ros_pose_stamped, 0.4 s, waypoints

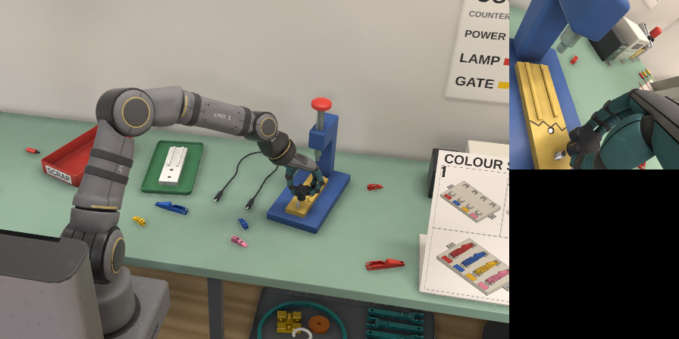R 471 -333 86, 0 0 -100, 33 -95 0, 29, tips 13 20 105, 18 61 105, 3 61 105. Base. Camera -762 -463 1010, 80 16 -58, 20 -98 1
pose: {position: {x: 0.4713, y: -0.3332, z: 0.0865}, orientation: {x: 0.986, y: 0.165, z: -0.001, w: 0.001}}
gripper: {position: 0.0286}
thumb: {thumb_x: 0.0129, thumb_y: 0.0199, thumb_z: 0.1045}
index: {index_x: 0.0176, index_y: 0.0607, index_z: 0.1055}
middle: {middle_x: 0.0032, middle_y: 0.0615, middle_z: 0.1054}
base: {forward: 0.0000, left: 0.0000, turn_left: 0.000}

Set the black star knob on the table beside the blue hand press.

pose: {position: {x: 0.4592, y: -0.4199, z: 0.0681}, orientation: {x: 0.989, y: 0.145, z: -0.001, w: -0.002}}
gripper: {position: 0.0141}
thumb: {thumb_x: 0.0141, thumb_y: 0.0355, thumb_z: 0.1005}
index: {index_x: 0.0173, index_y: 0.0499, index_z: 0.1032}
middle: {middle_x: 0.0034, middle_y: 0.0562, middle_z: 0.1034}
base: {forward: 0.0000, left: 0.0001, turn_left: 0.000}
